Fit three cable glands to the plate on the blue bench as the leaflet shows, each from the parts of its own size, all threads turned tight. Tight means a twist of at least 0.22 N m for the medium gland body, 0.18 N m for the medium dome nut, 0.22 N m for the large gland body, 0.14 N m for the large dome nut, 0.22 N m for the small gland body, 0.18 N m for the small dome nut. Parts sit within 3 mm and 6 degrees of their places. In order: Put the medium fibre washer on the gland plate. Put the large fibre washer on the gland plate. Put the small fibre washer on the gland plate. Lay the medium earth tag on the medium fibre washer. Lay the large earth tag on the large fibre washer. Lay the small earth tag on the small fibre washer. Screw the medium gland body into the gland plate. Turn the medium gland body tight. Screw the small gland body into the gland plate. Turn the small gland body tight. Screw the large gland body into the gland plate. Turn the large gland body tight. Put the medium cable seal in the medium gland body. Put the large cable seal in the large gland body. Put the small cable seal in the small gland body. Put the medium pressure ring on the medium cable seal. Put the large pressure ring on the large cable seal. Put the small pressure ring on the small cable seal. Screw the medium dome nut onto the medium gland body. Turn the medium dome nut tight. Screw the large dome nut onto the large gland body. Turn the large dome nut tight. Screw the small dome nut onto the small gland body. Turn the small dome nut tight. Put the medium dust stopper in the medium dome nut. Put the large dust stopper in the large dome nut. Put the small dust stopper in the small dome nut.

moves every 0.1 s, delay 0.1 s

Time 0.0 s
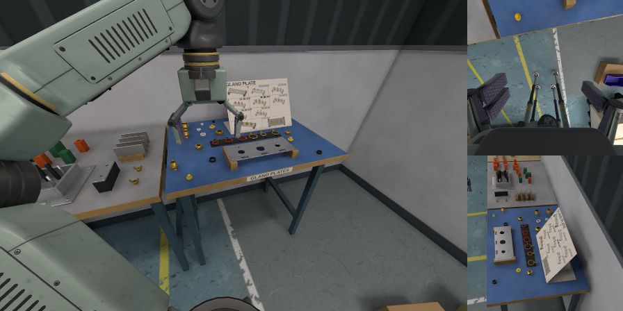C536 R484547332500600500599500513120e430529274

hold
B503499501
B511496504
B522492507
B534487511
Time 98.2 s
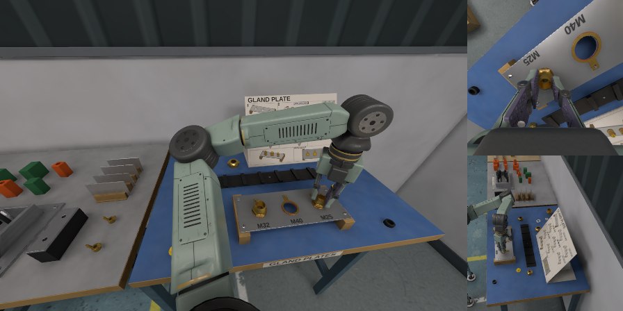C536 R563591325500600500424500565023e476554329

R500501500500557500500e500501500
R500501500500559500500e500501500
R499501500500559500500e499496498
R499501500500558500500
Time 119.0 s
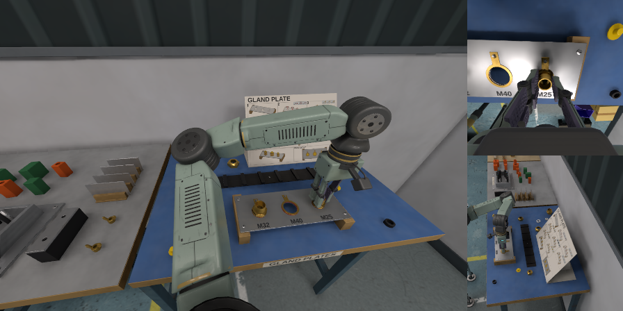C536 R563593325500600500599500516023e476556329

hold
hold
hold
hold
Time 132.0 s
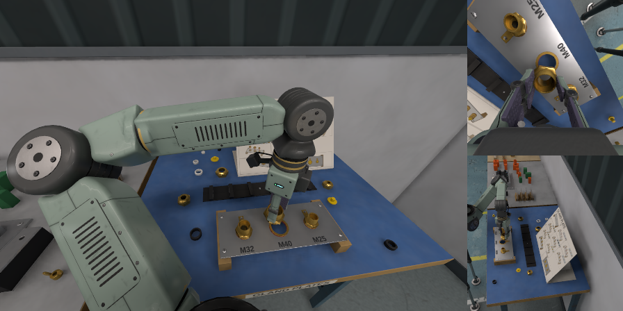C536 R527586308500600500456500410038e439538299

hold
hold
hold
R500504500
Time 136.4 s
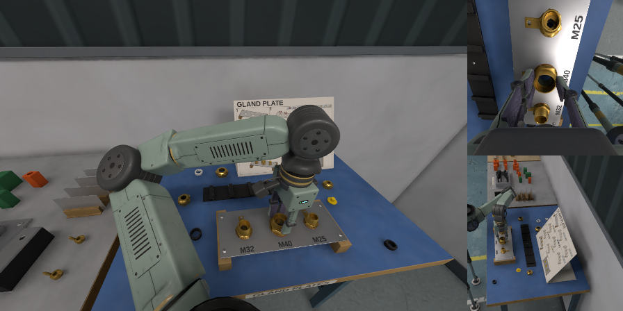C536 R529591307500600500524500403038e443557314

R500500501500477500500e494483488
R500500500500468500500
R500500499500458499500
R500500500500448499500
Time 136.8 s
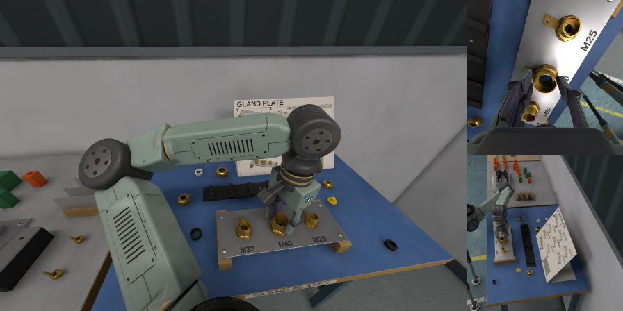C536 R529591307500600500563500423045e441549308

R500500500500444500500e495479484
R500500500500442500500e499491494
R500500500500444500500e500501501
R500500500500443500500e500502501
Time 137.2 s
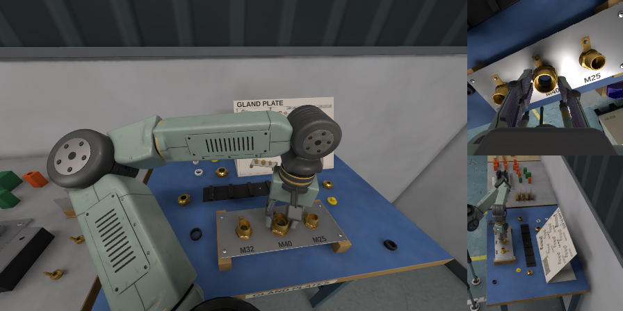C536 R529591307499600500600501493045e440544304

R500499500500444499500e500503501
R500500500500443499500e499499498
R500500500500444500500e500500500
R500500500500444500500e501500500
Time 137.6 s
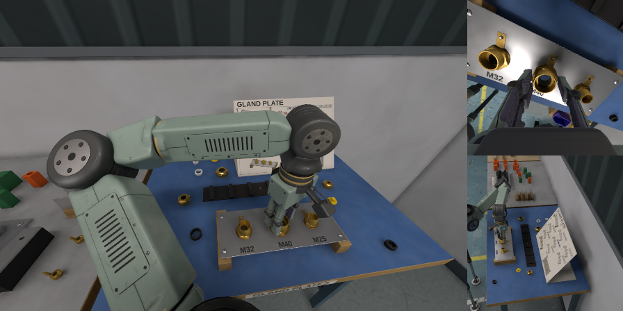C536 R529591307500600500574500568045e440543304

R500500500500443500500e500501501
R500500500500442500500e500502502
R500500500500443500500e500501501
R500500500500443500500e500501501
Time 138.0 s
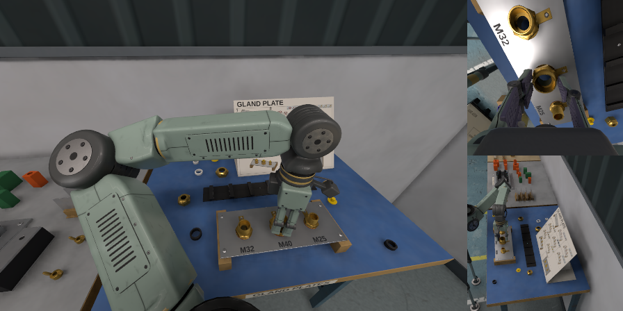C536 R529591307500600500501500600045e440544304

R500500500500443500500e498499499
R500500500500444499500e500500499
R500500500500442500500e499500499
R500500500500443500500e500500500
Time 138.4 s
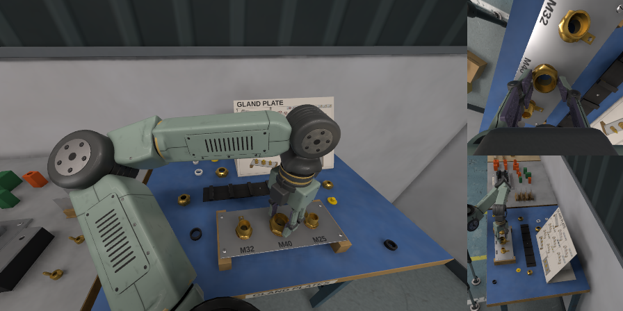C536 R529591307500600500427500569045e440544304

R500500500500444500500e500502502
R500500500500444500500e500501501
R500500500500444500500e499497497
R500500500500443500500e500498498
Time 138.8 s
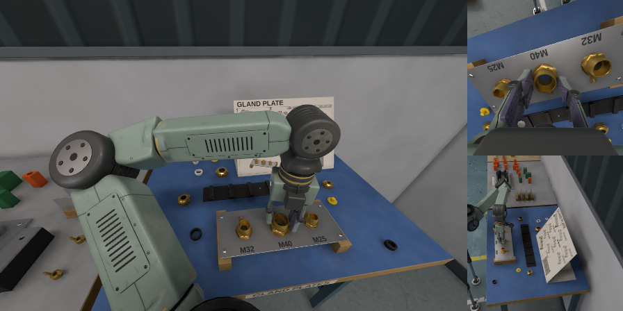C536 R529591307500600500400500496045e440544304

R500500500500442500500e500498499
R500500500500443500500e500499500
R500500500500443500500e499489491
R500500499500446500500e499490492
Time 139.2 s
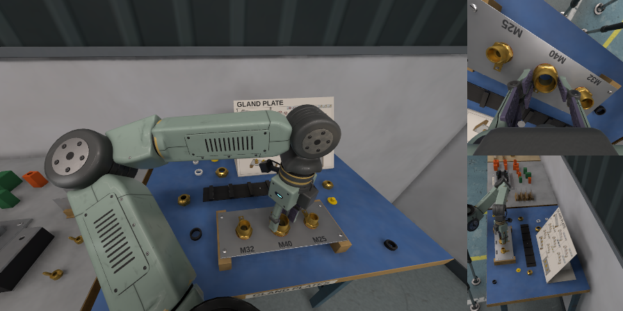C536 R529591307500600500436500423045e440542302

R500500500500466500500e499497497
R500500500500487500500
hold
hold
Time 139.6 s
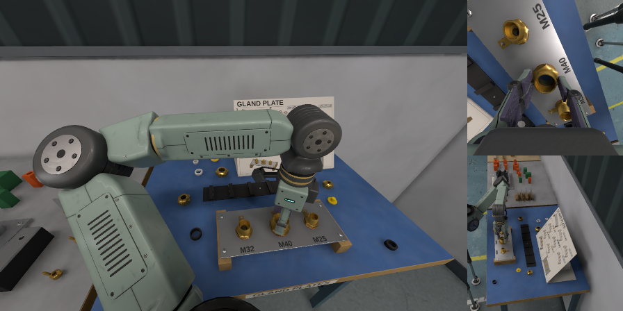C536 R529591307500600500462500407045e440540301

R500500500500506499486
R500500500500513500500
R500500500500523500500
R501500500500532500500e504522518
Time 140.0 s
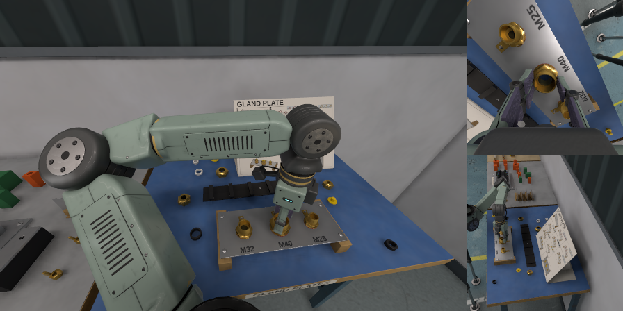C536 R529591307500600500446500416038e440543304

R500500501500542500500
R500500500500551500500e506525519
R501500500500556500500e504516512
R501500500500557500490e502505504
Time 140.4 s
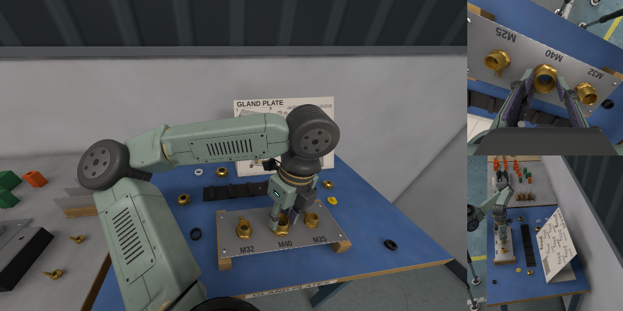C536 R529591307500600500405500469038e442553311

R501500500500557500500e500501501
R500500500500557500500e500500500
R500500500500556500500e500500500
R501500500500557500500e500496498
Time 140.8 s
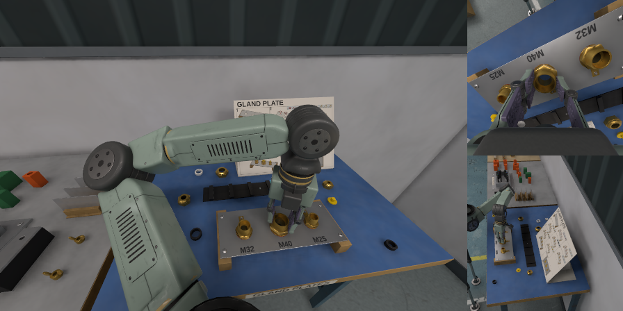C536 R529591307500600500413500549038e442554311

R501500500500557500500e501499500
R501500500500558500500e500499500
R500500500500558500500e501501501
R500500500500557500500e500500500
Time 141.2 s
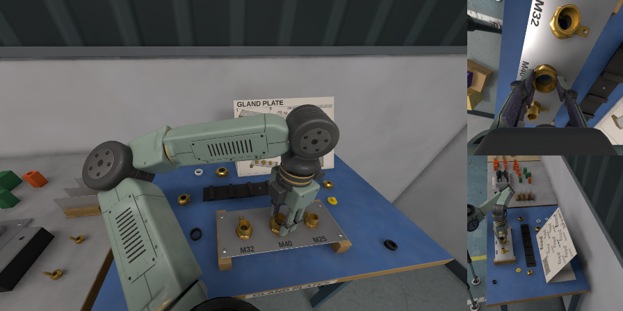C536 R529591307500600500475500597038e442553311

R500500500500558500500e501501501
R500500500500557500500e500497498
R500500500500557500500e500500500
R500500500500558500500e501503502
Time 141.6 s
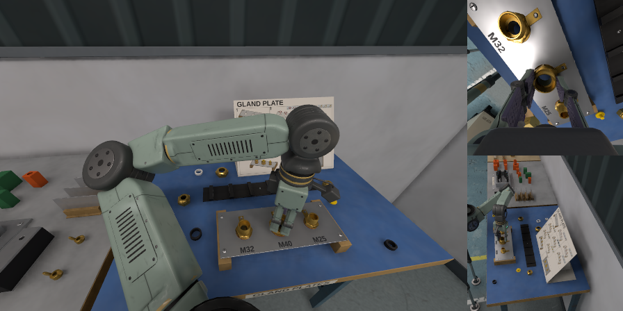C536 R529591307500600500555500583038e442553311

R500500500500556500500e501502502
R500500500500557500500e499497498
R500500500500557500500e499498499
R500500500500557500500e499497498
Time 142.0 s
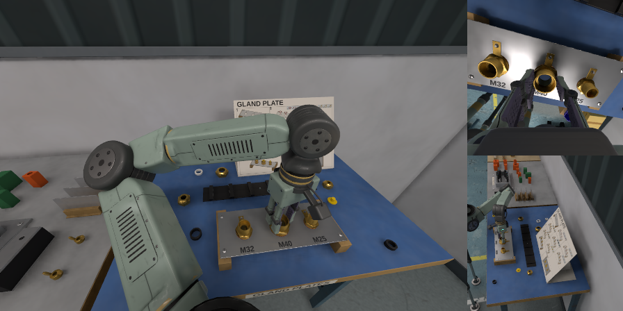C536 R529591307500600500600500507038e442553311

R500500500500557500500e500501501
R500500500500557500500e500503502
R500500500500557500500e500502501
R500500500500557500500e498498498
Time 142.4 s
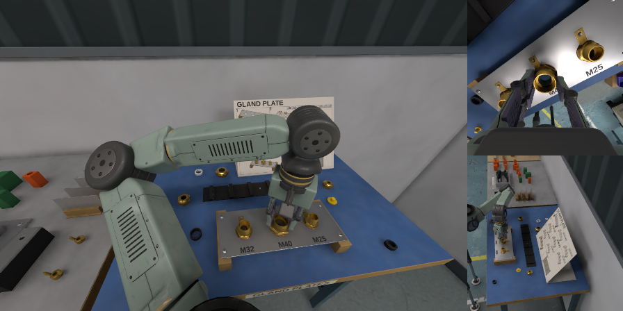C536 R529591307500600500579500439038e442554312

R500500500500557500500e502509506
R500500501500554500500
R500500501500534500500e506520513
hold
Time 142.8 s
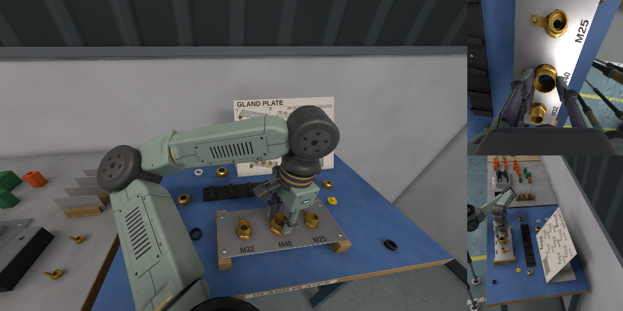C536 R529591307500600500522500402038e444559316

R500500501500502499500
hold
hold
R500500501500494500510
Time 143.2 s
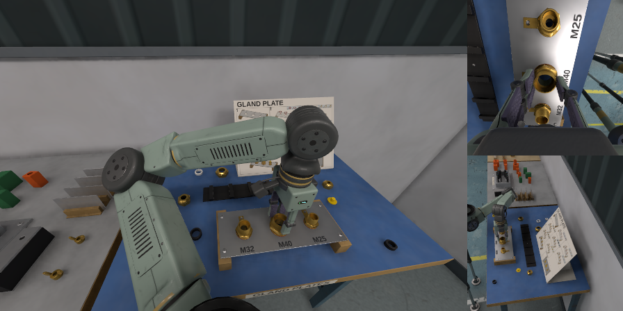C536 R529591307500600500519500402038e444560316

R500500501500487500507
R500500500500477500500
R500500499500468500500e493478485
R500500499500457500500
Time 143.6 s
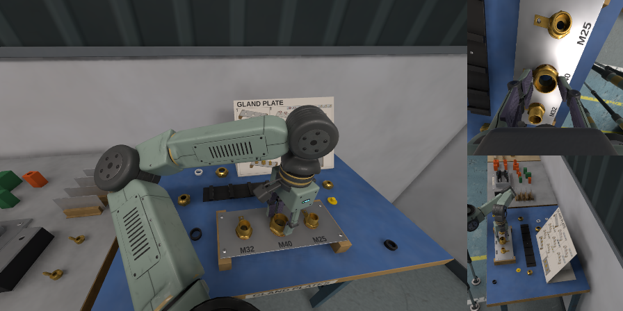C536 R529591307500600500548500412045e442554312

R500500500500449500500
R500500501500445500500e494473480
R500500500500443500500e497488491
R500500500500443499500e498496496
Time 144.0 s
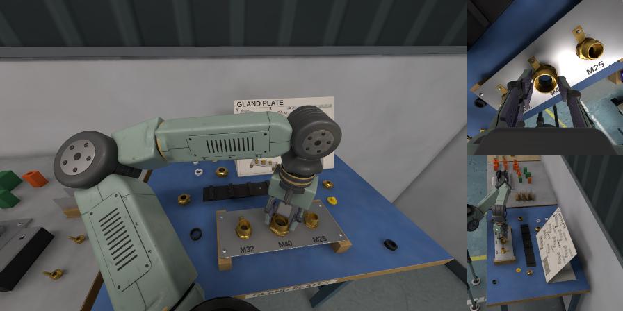C536 R529591307499600500595501469045e440544305

R500500500500442499500e499501500
R500500500500442500500e499499499
R500500500500442500500e500501500
R500500500500444500500e500499499
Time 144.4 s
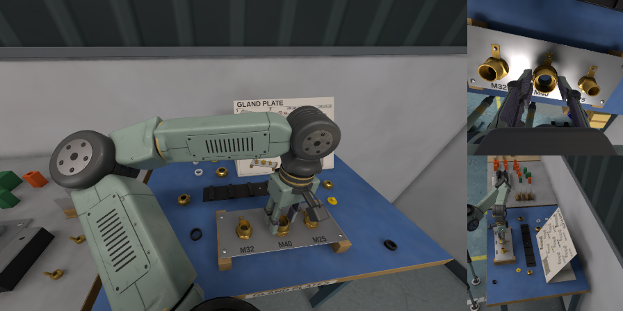C536 R529591307500600500581500558045e440544304

R500500500500442500500e500502502
R500500500500443500500e499499499
R500500500500444500500e499500499
R500500500500444500500e499499499
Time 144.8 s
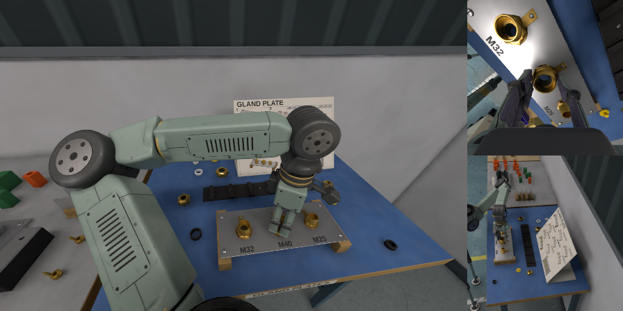C536 R529591307500600500523500597045e440544304

R500500500500444500500e499500500
R500500500500442500500e500501501
R500500500500442500500e500502501
R500500500500443500500e500503502
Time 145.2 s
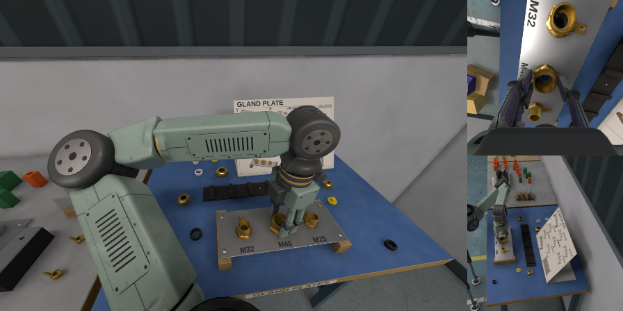C536 R529591307500600500436500577045e440544304

R500500500500444500500e499499499
R500500500500443500500e499500500
R500500500500443500500e500499499
R500500500500444500500e500501500
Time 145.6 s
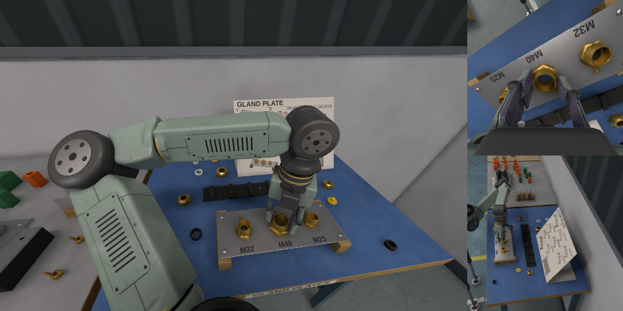C536 R529591307500600500401500517045e440544304

R500500500500443500500e500502501
R500500500500442500500e500501501
R500500500500443500500e500496498
R500500500500443500500e499493495
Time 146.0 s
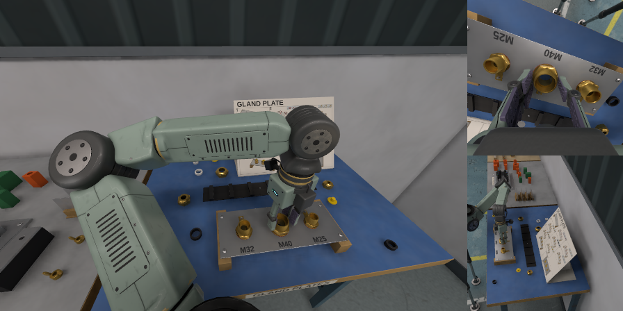C536 R529591307500600500421500439045e440544304

R500500500500447500500e499485488
R500500500500465500500
R500499500500486500500
hold
